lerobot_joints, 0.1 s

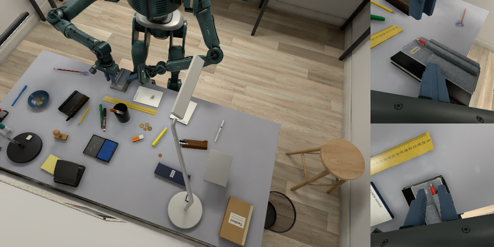R joints 70 42 -80 110 68 -90 -98, 442 -164 83, 12 -3 -99, -27 -96 0, 20. L joints 51 32 -94 105 19 -10 -148, 384 -90 29, 26 -89 -38, -96 -28 -2, 0. Torso joints 331. Base. Camera 1106 294 1111, -42 -2 -91, -15 99 5
{"right_j1.pos": 70.3, "right_j2.pos": 42.4, "right_j3.pos": -80.5, "right_j4.pos": 109.7, "right_j5.pos": 68.4, "right_j6.pos": -90.1, "right_j7.pos": -98.3, "right_grip.pos": 19, "left_j1.pos": 50.8, "left_j2.pos": 31.6, "left_j3.pos": -94.1, "left_j4.pos": 104.6, "left_j5.pos": 19.2, "left_j6.pos": -10.2, "left_j7.pos": -147.9, "left_grip.pos": 0, "t1.pos": 331.2, "forward.pos": 0.0, "left.pos": 0.0, "turn_left.pos": 0.0}

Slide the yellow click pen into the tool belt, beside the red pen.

{"right_j1.pos": 70.3, "right_j2.pos": 40.9, "right_j3.pos": -78.4, "right_j4.pos": 105.1, "right_j5.pos": 69.4, "right_j6.pos": -93.1, "right_j7.pos": -85.7, "right_grip.pos": 19, "left_j1.pos": 51.3, "left_j2.pos": 31.1, "left_j3.pos": -95.6, "left_j4.pos": 103.6, "left_j5.pos": 20.0, "left_j6.pos": -11.5, "left_j7.pos": -147.7, "left_grip.pos": 0, "t1.pos": 330.4, "forward.pos": -0.2, "left.pos": 0.0, "turn_left.pos": 0.0}
